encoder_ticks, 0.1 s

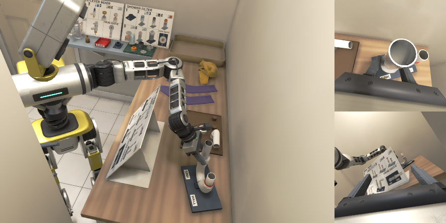R joints -49 10 -2 128 -60 59 -88, 215 -59 136, 46 85 26, 85 -34 -41, 110. L joints 103 76 -113 107 -130 72 85, 487 477 162, 45 45 -77, 70 -71 0, 49. Torso joints 472. Base. Camera 879 -15 923, -61 43 -67, 50 86 10
1495,2164,2020,3506,1369,2716,1047,110,3221,2916,758,3261,566,2862,3017,49,472,0,0,2048

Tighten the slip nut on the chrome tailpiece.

1497,2165,2020,3506,1368,2714,1049,110,3220,3007,770,3271,620,2688,2730,39,472,0,0,2048
